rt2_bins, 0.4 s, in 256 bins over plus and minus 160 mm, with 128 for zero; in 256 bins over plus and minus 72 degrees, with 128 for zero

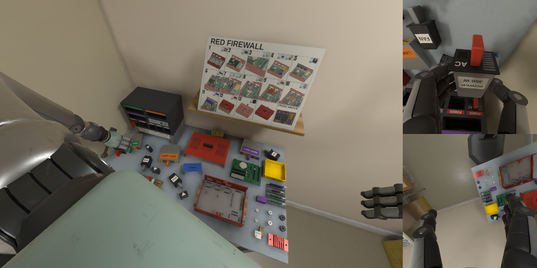R 383 -270 1329, 0 0 -100, 0 100 0, 126, tips 0 -75 145, 23 74 147, 0 74 147, -23 74 147. L 282 672 990, 39 13 -91, -33 94 -1, 49, tips 0 38 145, 23 -29 147, 0 -29 147, -23 -29 147. Base. Camera 117 46 1653, 53 36 -76, 56 -83 0

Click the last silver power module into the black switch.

0 128 128 128 128 128 128 0 128 128 128 128 128 128 128 128 128 128 128 128 178 125 136 129 128 123 186 128 128 128 128 128 128 128 128 128 128 128 128 128 128 128
